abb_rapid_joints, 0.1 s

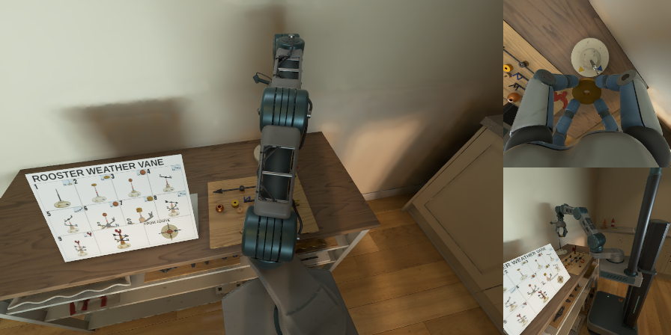R joints -20 42 34 58 -9 84 78, 667 -106 228, 7 -1 -100, -1 -100 1, 47, tips 0 -34 157, 33 0 157, 0 33 157, -33 0 157. Torso joints 573. Base. Head -13 48. Camera 16 145 723, 65 -15 -75, -23 -97 0
MoveAbsJ [-20.4,42.2,34.0,57.9,-8.8,84.3,77.8], vmax, fine, tool0;
g_MoveTo 47.3;
Set_thumb [0.0,-33.5,156.6];
Set_index [32.5,0.0,157.0];
Set_middle [0.0,32.8,157.1];
Set_ring [-33.5,0.0,157.0];
Set_torso [573.3];
Set_base [0.0,0.0,0.0];
Set_head [-13.2,48.3];

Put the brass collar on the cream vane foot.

MoveAbsJ [-16.9,37.7,35.8,55.1,-10.9,86.1,80.8], vmax, fine, tool0;
g_MoveTo 32.4;
Set_thumb [0.0,-27.2,154.6];
Set_index [20.3,0.0,152.4];
Set_middle [0.0,20.3,152.8];
Set_ring [-21.1,0.0,152.5];
Set_base [0.2,0.0,0.0];
Set_head [-13.3,48.3];
